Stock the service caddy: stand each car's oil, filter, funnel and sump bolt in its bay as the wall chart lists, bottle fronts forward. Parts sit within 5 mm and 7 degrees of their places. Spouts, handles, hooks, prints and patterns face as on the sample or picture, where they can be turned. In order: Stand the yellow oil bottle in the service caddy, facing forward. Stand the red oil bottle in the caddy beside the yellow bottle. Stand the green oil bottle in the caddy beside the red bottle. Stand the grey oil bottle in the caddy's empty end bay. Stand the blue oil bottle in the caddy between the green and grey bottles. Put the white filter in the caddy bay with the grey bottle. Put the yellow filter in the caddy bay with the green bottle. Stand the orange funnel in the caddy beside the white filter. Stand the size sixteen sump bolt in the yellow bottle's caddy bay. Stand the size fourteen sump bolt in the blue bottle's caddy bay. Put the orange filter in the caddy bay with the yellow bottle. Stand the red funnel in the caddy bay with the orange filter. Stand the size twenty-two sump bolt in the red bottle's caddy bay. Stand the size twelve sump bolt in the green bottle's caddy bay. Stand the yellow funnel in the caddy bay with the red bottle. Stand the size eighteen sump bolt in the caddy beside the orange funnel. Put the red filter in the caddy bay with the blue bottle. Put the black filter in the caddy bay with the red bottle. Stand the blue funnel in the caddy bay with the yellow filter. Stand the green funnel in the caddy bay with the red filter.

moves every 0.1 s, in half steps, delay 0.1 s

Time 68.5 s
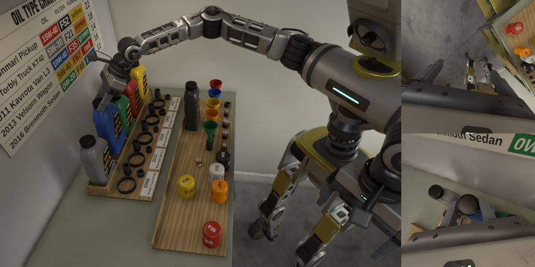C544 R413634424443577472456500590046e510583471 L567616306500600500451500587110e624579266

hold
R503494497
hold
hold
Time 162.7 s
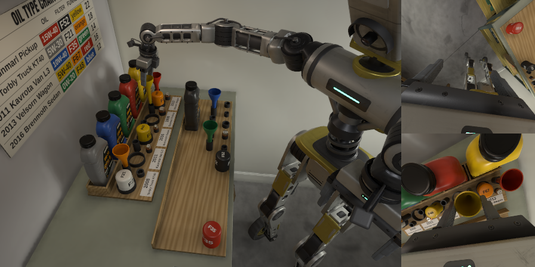C544 R442656494483598506531499595056e524601490 L567616306500600500451500587110e624580266

R500538500
R500540500e501500498
R500538500e499500498
R499532502e501510496
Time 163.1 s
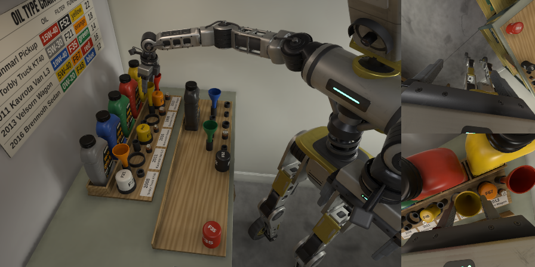C544 R442664494483598505531500595056e523602489 L567616306500600500451500587110e624580266

R500526500
R500516500
hold
hold
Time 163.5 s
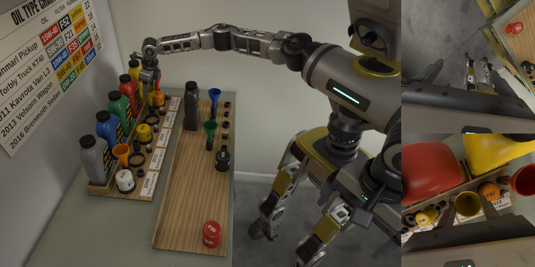C544 R442669494483598505531500595056e523604488 L567616306500600500451500587110e624580266

hold
R500500500500500500513
hold
hold
hold
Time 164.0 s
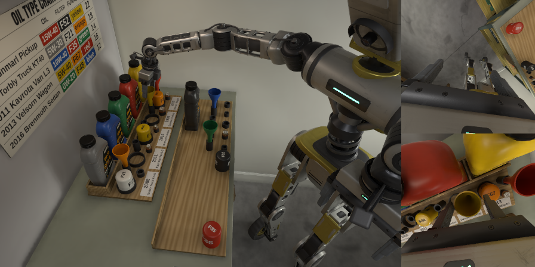C544 R442669494483598505531500595069e523604488 L567616306500600500451500587110e624580266

R500496500
R500486500
R500470500
R502456499500498500500
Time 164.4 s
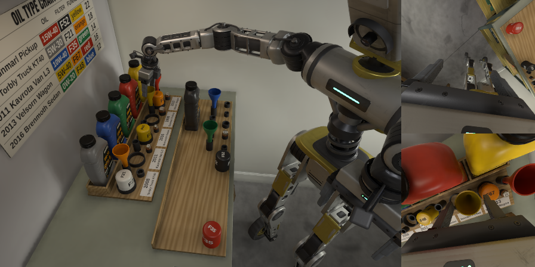C544 R442667494483598505531500595069e523604489 L567616306500600500451500587110e624580266

R512448493500492500500
R526448482499480498500
R544454469497464495500
R562462451497446495500
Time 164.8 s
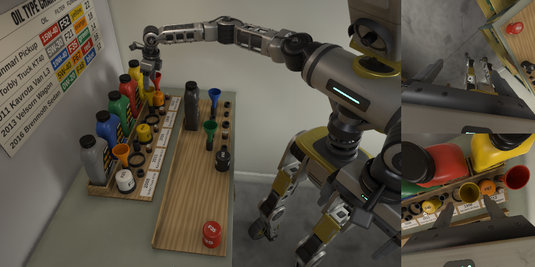C544 R446656491484599503520500598069e526599492 L567616306500600500451500587110e624580266

R574468438495436495500
R578474431493434496500
R577478426492432498500
R576482424492432498500
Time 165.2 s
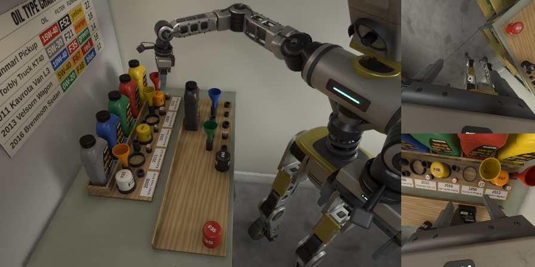C544 R462649478487599493472503596069e537591501 L567616306500600500451500587110e624580266

R578490423492432500500
R580496423491432502500
R583504428490434505500e534484512
R586516433490434507500
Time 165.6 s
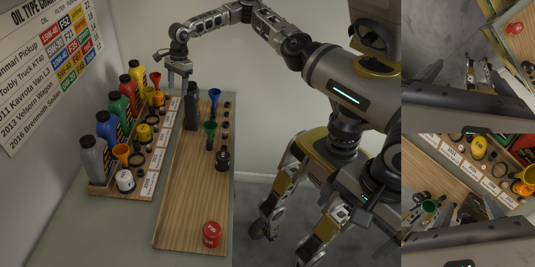C544 R480647461492598483428507569069e546584504 L567616306500600500451500587110e624580266

R585528441487434509500
R586542454487434509500
R585554466487438511500
R581564477488446511500
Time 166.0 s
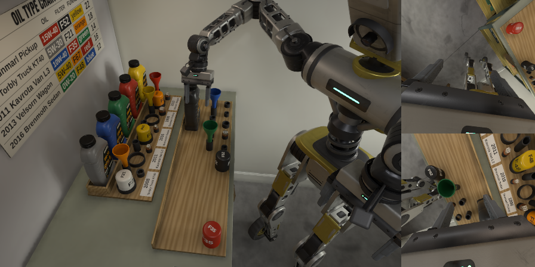C544 R501656448498595470402504520069e556579507 L567616306500600500451500587110e624580266

R578570489491460508500
R575576501495478505500
R569580507498490501500
R563578514e494504500
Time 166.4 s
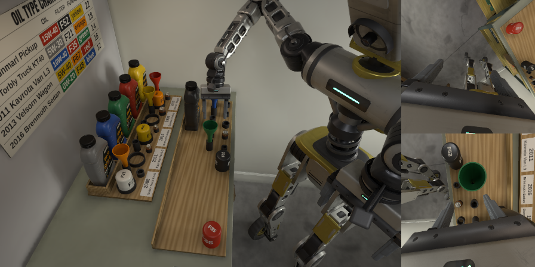C544 R517673448500594466400500499069e558577507 L567616306500600500451500587110e624580266

R552566515
R535546510
R519526507
hold
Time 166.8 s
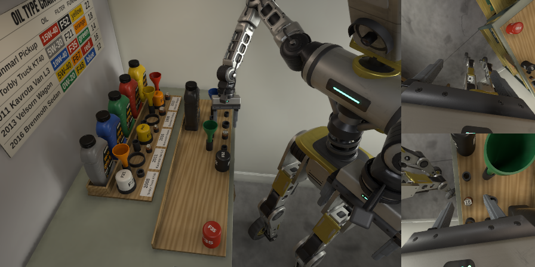C544 R526683450500594466400500499069e556578507 L567616306500600500451500587110e624580266

hold
R500500500
hold
R500500500500500500471
hold
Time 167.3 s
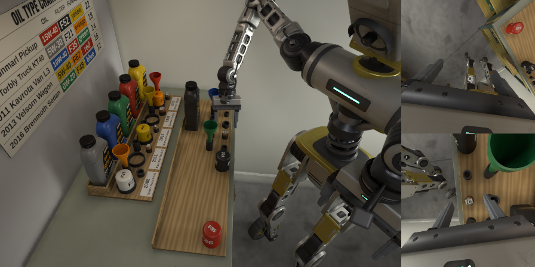C544 R526684450500594466400500499069e555578507 L567616306500600500451500587110e624580266

hold
hold
R500504500
R502512501
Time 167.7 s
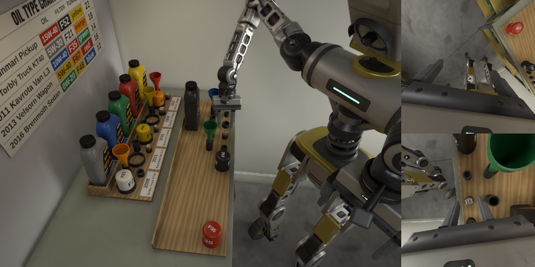C544 R526684450500594466400500499040e555578507 L567616306500600500451500587110e624580266

R502522501
R502534501
R501536502
R500526500
